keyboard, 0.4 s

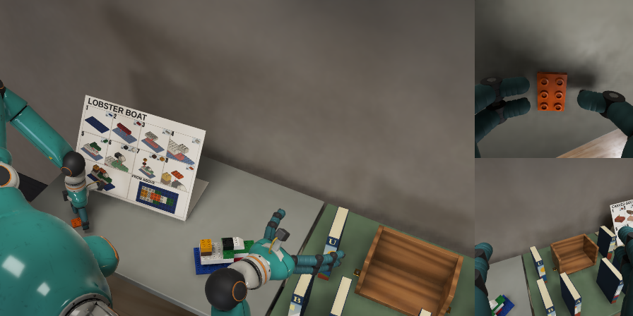R 191 903 752, 68 21 70, 71 4 -71, 126, tips 0 -75 146, 12 74 147, -12 74 147. L -401 1421 1222, 0 100 0, 42 0 -91, 44, tips 0 31 130, 12 -30 131, -12 -30 131. Base. Camera 1439, 4 68 73, 100 -6 0

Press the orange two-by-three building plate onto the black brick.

L> f15
